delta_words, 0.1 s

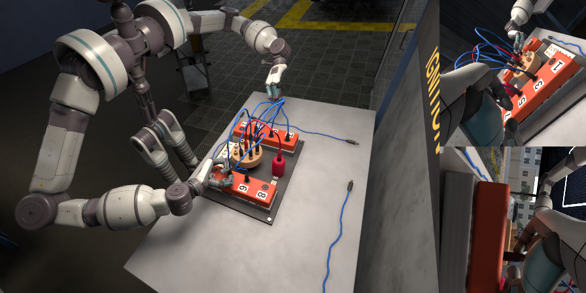R -41 700 550, 90 39 18, -10 -23 97, 9, tips 24 38 133, 26 82 135, 8 53 94. L 194 644 916, 16 91 -38, 49 26 83, 6, tips 24 -39 133, 26 -77 135, 9 -54 93. Base. Camera 807, -10 70 70, 99 14 0

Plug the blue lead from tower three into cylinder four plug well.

R right 1 down 1 away 1 tipaway 0 close 1t500500500i500496499m500502504 L right 0 tipaway 0 close 1t500500500i500500500m500500500 B500500500
